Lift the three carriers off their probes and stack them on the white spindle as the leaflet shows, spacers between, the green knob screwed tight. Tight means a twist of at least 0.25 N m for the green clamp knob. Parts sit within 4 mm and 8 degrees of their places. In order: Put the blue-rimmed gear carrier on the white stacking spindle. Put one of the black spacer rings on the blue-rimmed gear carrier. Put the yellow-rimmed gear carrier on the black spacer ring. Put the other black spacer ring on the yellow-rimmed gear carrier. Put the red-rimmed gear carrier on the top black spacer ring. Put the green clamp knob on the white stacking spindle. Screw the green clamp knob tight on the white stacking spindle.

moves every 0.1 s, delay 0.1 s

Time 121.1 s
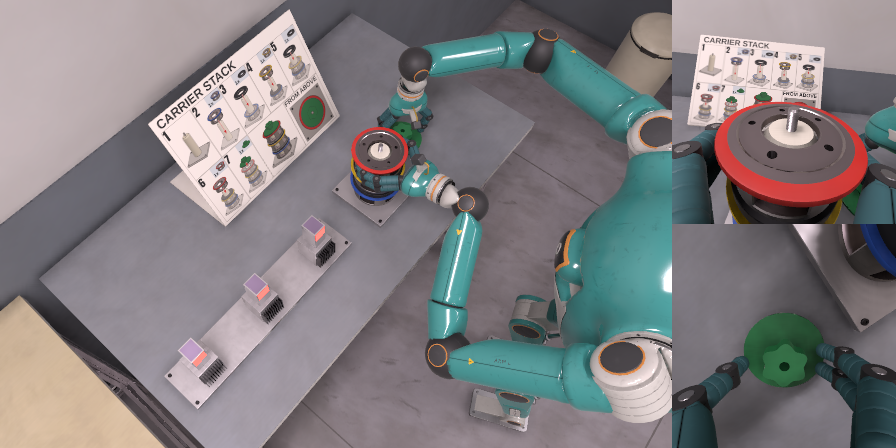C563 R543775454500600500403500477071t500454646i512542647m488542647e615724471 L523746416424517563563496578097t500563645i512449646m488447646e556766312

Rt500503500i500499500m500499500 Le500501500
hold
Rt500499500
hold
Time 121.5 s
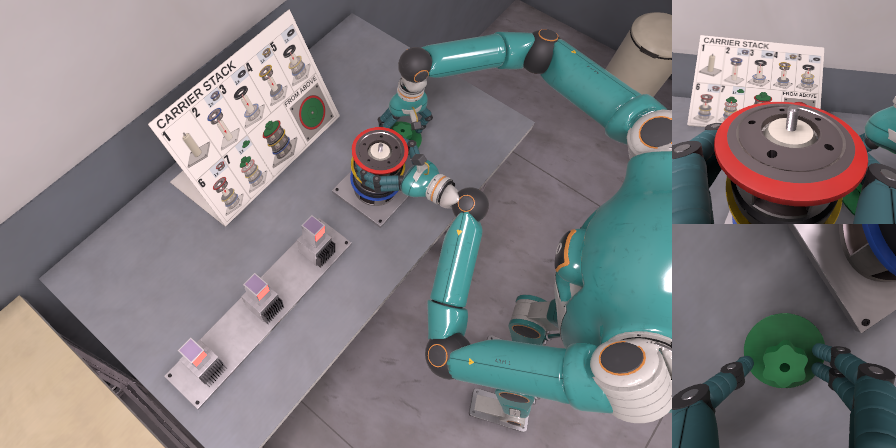C563 R543775454500600500403500477066t500457646i512540647m488540647e615724471 L523747416424517563563497578097t500563645i512449646m488447646e556766312

hold
Rt500504500i500496500m500496500 L500502500t500474502i500524499m500524499
Rt500512500i500488500m500488500 L500500500t500491501i500508500m500508500
Rt500512500i500488500m500488500 Lt500501500i500499500m500499500
Rt500512500i500488500m500488500 L500500500500500500500t500502500i500498500m500498500
Rt500504499i500497499m500497499 Lt500503500i500497500m500497500
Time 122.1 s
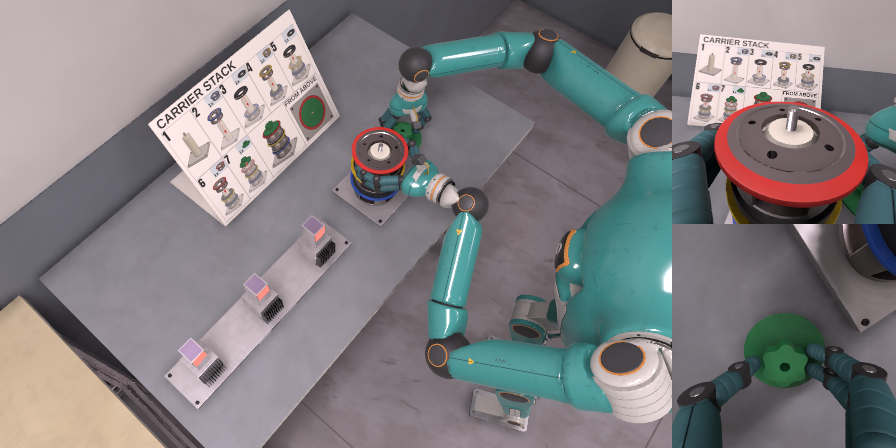C563 R543775454500600500403500477046t500468646i512531647m488530647e615724471 L523746416424518563563497578101t500565645i512447646m488446646e556766312

Rt500512497i500491498m500491498 Lt500503500i500496500m500496500
Rt500522492i500484495m500483495 Lt500508500i500485500m500487500
Rt500529488i500478493m500477493 Lt500508501i500481500m500487501
Lt500505501m500485500
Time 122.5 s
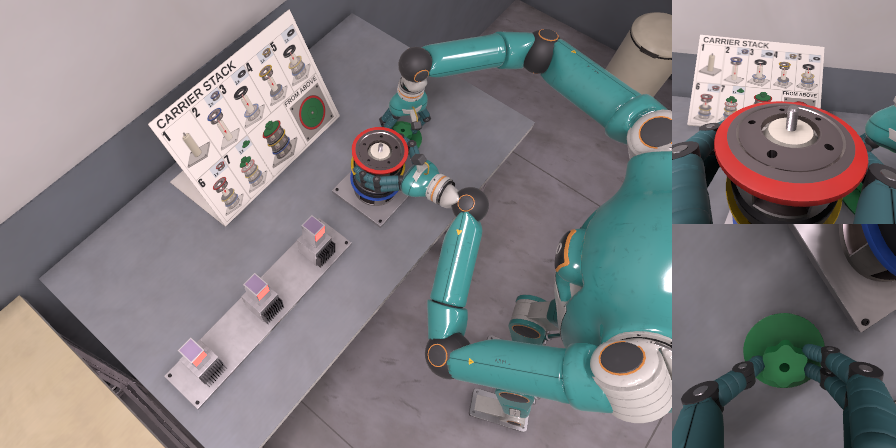C563 R543775454500600500403500477039t500472645i512528646m488528646e615724471 L523747416424517563563497578116t500571645i512437647m488437647e556766312

R500498500t500529489i500476493m500476492 Lt500503501m500492500
R500494500500499500500t500528489m500475492 Lt500501500
R500488500500498500500 L502499499
R500479500500494500500 L508498494
